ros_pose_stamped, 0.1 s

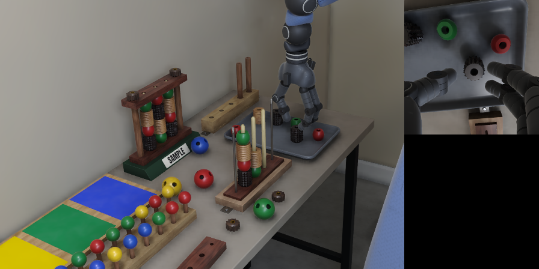R 652 -327 74, 1 0 -100, -100 3 -1, 43, tips 0 -33 176, 15 32 178, -15 32 178. Base. Camera -247 945 840, 63 -62 -46, -73 -68 -7
pose: {position: {x: 0.6522, y: -0.3269, z: 0.0740}, orientation: {x: -0.695, y: 0.719, z: -0.001, w: 0.005}}
gripper: {position: 0.0427}
thumb: {thumb_x: 0.0000, thumb_y: -0.0331, thumb_z: 0.1764}
index: {index_x: 0.0152, index_y: 0.0320, index_z: 0.1779}
middle: {middle_x: -0.0152, middle_y: 0.0322, middle_z: 0.1781}
base: {forward: 0.0000, left: 0.0000, turn_left: 0.000}

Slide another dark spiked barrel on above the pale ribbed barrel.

pose: {position: {x: 0.6518, y: -0.3268, z: 0.0718}, orientation: {x: -0.696, y: 0.718, z: -0.002, w: 0.005}}
thumb: {thumb_x: 0.0000, thumb_y: -0.0326, thumb_z: 0.1763}
index: {index_x: 0.0152, index_y: 0.0325, index_z: 0.1779}
middle: {middle_x: -0.0152, middle_y: 0.0323, middle_z: 0.1780}
base: {forward: 0.0000, left: 0.0001, turn_left: 0.000}
